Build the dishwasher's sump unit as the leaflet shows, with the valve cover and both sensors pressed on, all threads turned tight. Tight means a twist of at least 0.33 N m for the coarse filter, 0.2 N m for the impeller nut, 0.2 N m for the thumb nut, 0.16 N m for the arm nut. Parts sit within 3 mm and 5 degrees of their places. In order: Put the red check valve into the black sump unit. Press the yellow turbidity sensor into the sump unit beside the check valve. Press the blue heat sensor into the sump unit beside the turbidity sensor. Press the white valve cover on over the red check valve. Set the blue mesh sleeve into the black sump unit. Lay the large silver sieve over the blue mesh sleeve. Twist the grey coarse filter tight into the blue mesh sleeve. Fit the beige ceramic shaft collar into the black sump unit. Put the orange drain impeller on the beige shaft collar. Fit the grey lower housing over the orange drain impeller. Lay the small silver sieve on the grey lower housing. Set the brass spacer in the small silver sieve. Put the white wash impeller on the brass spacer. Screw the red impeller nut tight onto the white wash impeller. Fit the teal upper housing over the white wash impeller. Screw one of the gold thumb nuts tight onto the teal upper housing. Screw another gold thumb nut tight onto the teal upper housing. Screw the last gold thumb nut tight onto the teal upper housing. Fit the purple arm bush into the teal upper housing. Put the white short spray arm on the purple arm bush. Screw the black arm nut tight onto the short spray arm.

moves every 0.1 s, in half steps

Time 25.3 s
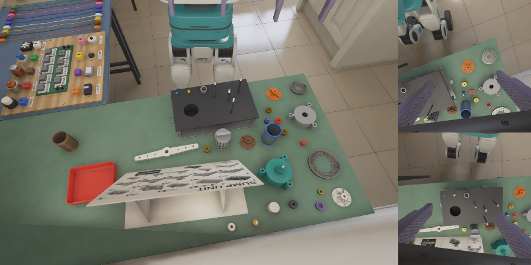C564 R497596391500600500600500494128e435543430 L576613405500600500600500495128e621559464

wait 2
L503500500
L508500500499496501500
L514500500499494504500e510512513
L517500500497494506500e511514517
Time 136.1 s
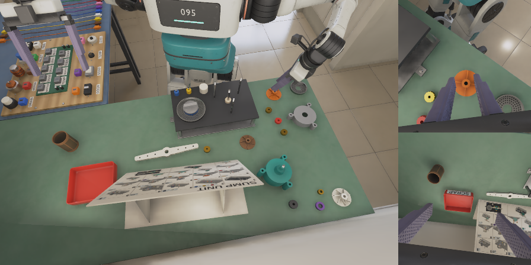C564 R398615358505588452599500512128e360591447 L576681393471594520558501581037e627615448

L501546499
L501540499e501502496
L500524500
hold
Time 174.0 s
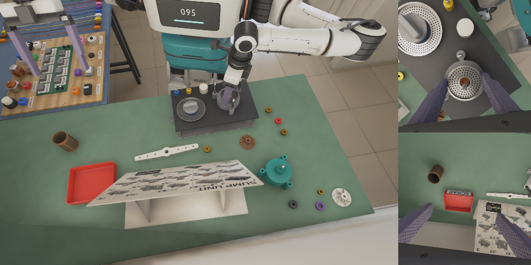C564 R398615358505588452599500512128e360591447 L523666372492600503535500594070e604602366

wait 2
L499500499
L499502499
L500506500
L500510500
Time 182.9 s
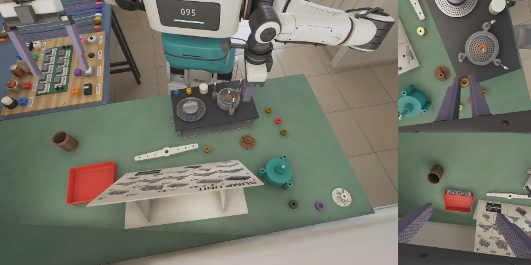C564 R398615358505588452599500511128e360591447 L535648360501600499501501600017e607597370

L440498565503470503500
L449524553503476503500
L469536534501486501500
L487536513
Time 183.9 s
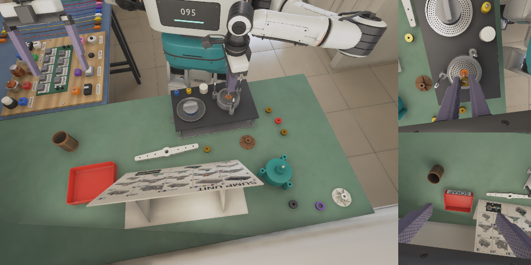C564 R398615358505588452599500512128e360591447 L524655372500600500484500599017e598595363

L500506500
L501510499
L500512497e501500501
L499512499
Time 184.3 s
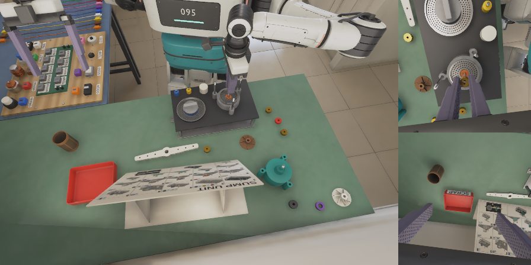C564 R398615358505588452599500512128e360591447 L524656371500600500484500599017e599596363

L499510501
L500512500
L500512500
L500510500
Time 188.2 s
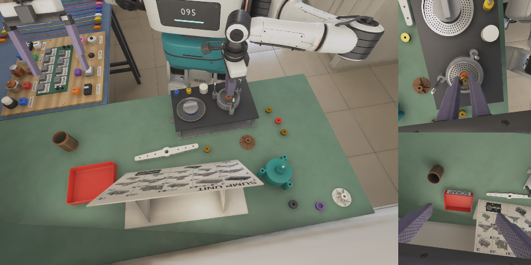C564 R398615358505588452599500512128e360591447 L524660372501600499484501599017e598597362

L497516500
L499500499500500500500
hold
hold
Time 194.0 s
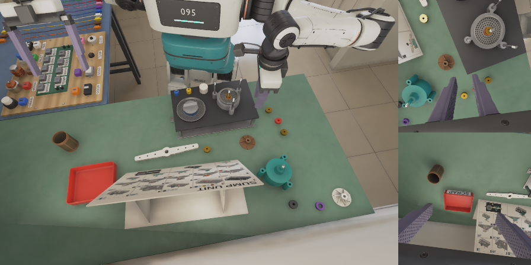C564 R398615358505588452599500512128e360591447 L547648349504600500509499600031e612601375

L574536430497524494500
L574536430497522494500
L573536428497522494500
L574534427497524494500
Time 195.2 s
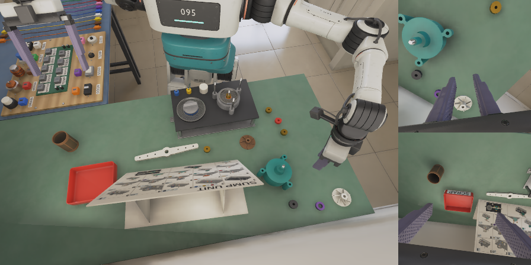C564 R398615358505588452599500512128e360591447 L596669303510599493558500581035e616609378

L573536426494522494500
L571536427494524494500
L568532433496522496500
L560528438496520496500
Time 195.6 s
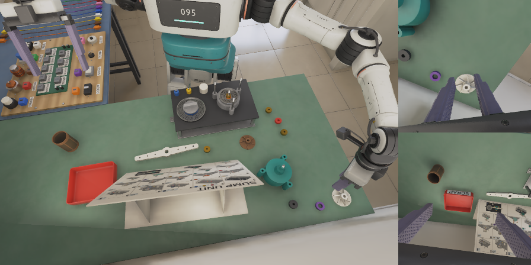C564 R398615358505588452599500512128e360591447 L611676289510599490571500570038e609612370

L547522451496516496500
L533516465496512496500
L516510479
hold
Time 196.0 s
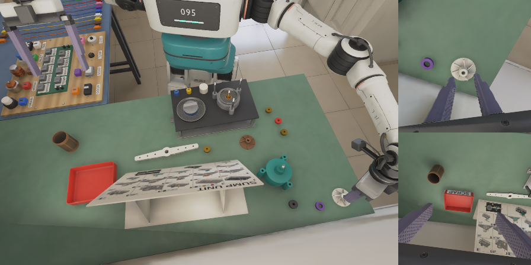C564 R398615358505588452599500511128e360591447 L619680281511599487577500564038e603613364

L500500497
hold
L501502499
L500520497
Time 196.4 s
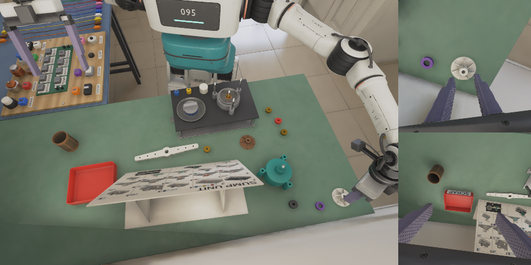C564 R398615358505588452599500512128e360591447 L619680281511598487577500564038e603613364

L500538497
L500544497
L500538500
L500522500
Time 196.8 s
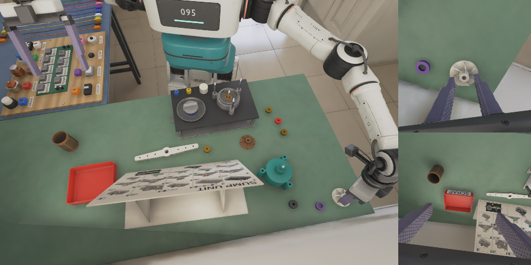C564 R398615358505588452599500512128e360591447 L619689280511598487577500564038e601617364

hold
hold
L499500501500500500462
hold
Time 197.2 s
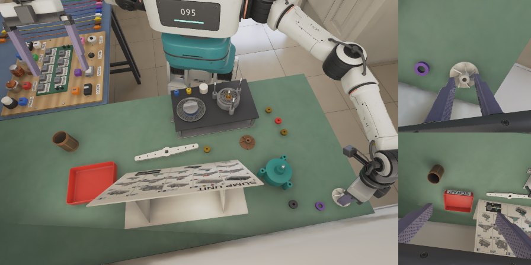C564 R398615358505588452599500512128e360591447 L619690280511598487577500564038e601617364

hold
hold
hold
hold
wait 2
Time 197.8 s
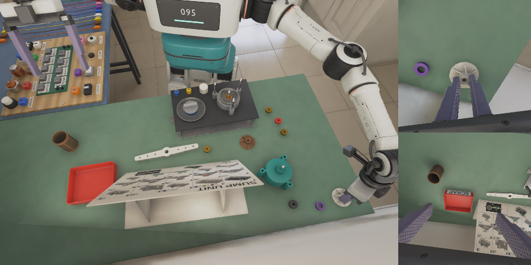C564 R398615358505588452599500512128e360591447 L619690280511598487577500564019e602617364

L499478501
L493454507500496500500
L477436522499490501500
L460432539501484501500
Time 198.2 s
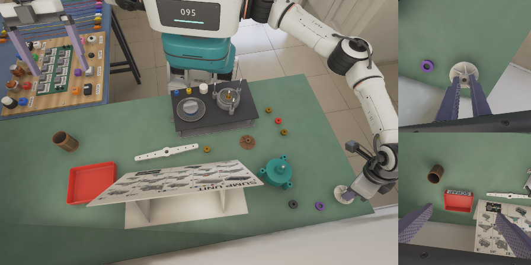C564 R398615358505588452599500512128e360591447 L617681282512598486575500567019e606614367

L444442555501478501500
L430456566501472501500
L426464573501470501500e531486537
L424468574501470501500e522486528
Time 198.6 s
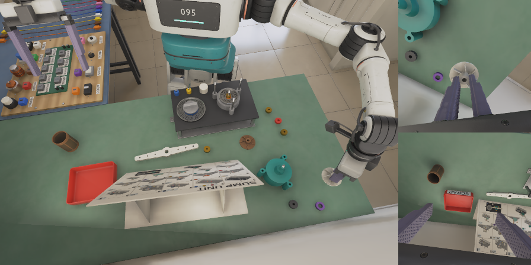C564 R398615358505588452599500512128e360591447 L603670296514598488560501580019e614610376

L424470574501470501500e515486521
L424470574501470501500e508492511
L424470574503470503500e506494509
L424470574504470501500
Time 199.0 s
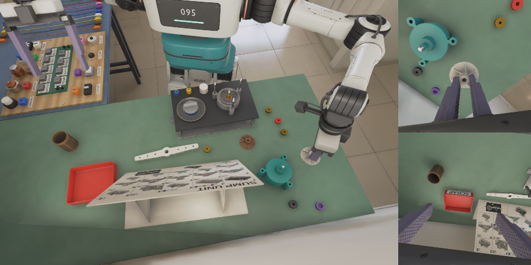C564 R398615358505588452599500512128e360591447 L587663312516598491541501591019e617608380

L423470573503470500500
L423470573501470501500
L422470574501470501500
L422468574501468501500
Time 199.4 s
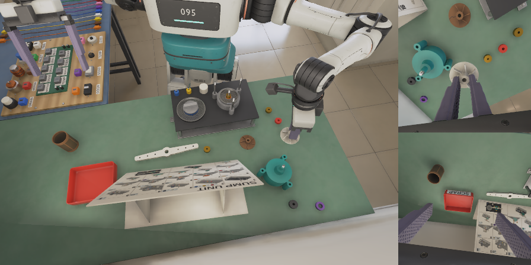C564 R398615358505588452599500512128e360591447 L571657328518598495520501598019e615606378

L423468573503468500500e479472476
L423470573504470501500e475454477
L422470574503470503500e470438481
L422470574501470501500e465440479
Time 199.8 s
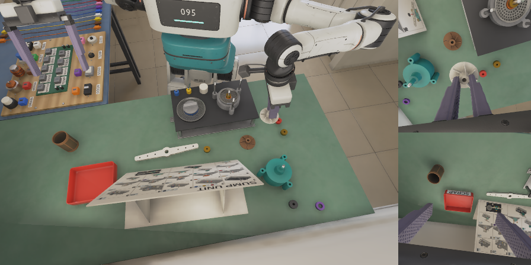C564 R398615358505588452599500511128e360591447 L554650344518598500497501600019e610597373

L422468574501470501500e458448474
L422470574501470501500
L420472576503468503500
L422480574504470501500
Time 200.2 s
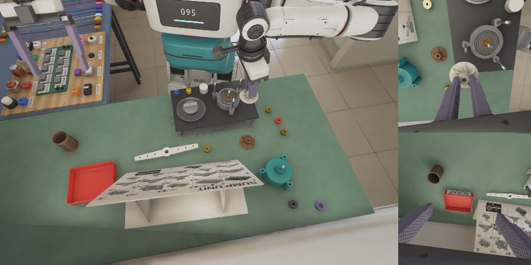C564 R398615358505588452599500511128e360591447 L538643360517598503474501597019e600586368

L430502566503474500500
L442528555501478501500
L463540534503486503500e470496484
L483540514503494503500
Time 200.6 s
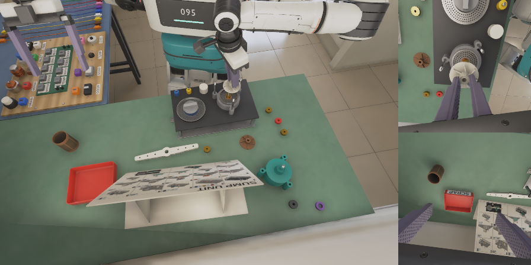C564 R398615358505588452599500511128e360591447 L526647372517598507459501591019e590582362

L494524503
L499508501
hold
hold
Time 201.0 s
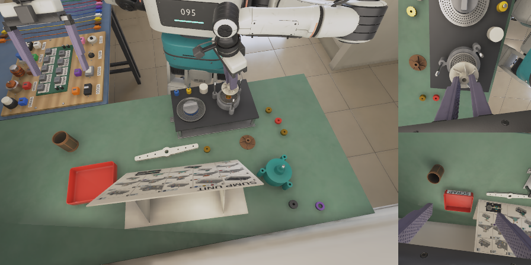C564 R398615358505588452599500512128e360591447 L525651372516598508459500591019e590583362

hold
L499504499
L497508500
L499510501
L500510500
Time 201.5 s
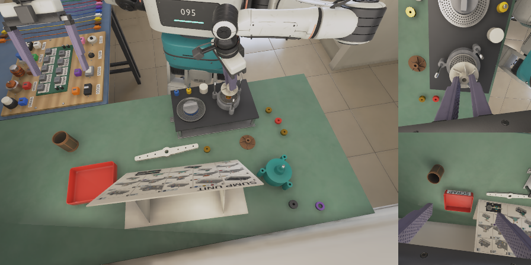C564 R398615358505588452599500511128e360591447 L525652372516598508459500591019e589584361

L500510500
L500512500
L501512501
L500512500
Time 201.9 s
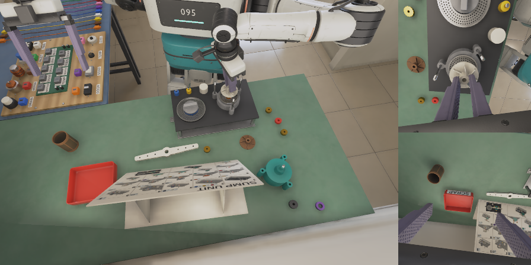C564 R398615358505588452599500512128e360591447 L525655372516598508459500591019e589585361

L500510500
L500510500
L500506497
L500502497
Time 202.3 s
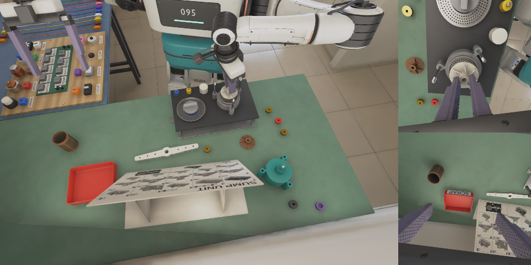C564 R398615358505588452599500512128e360591447 L525657372516598508459499591019e589586360

L501502499
hold
L501500501
L500500503
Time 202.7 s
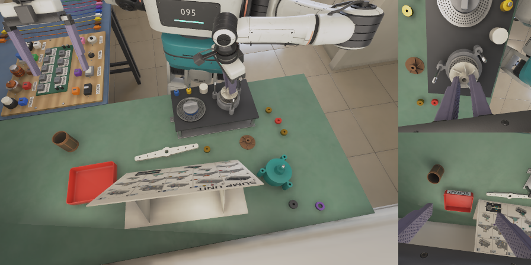C564 R398615358505588452599500512128e360591447 L525657372516598508459499591019e589586360

hold
L497502500
L496502499
L497502497
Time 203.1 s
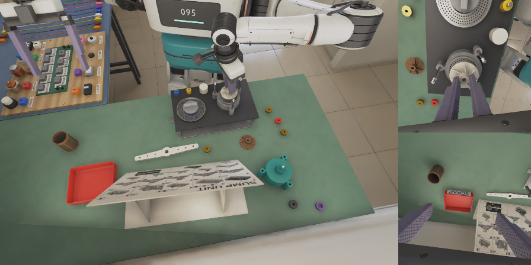C564 R398615358505588452599500512128e360591447 L525657372516598508459500591019e589586360

L499506499
L500510500
L500512500
L500510500
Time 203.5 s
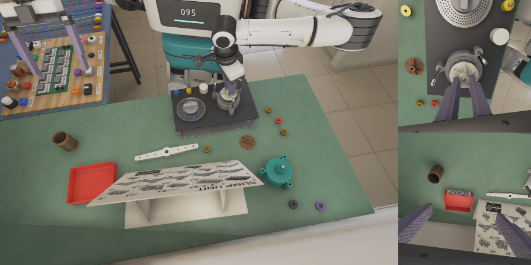C564 R398615358505588452599500512128e360591447 L525659372516598508459500591019e589587360

L500510500
L500512500
L500510500
hold
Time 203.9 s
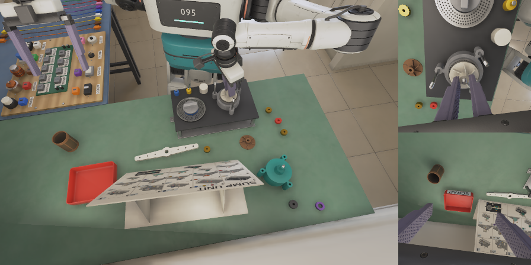C564 R398615358505588452599500512128e360591447 L525661372516598508459500591019e589588359

hold
L500500500
hold
hold
hold
L500500500500500500511
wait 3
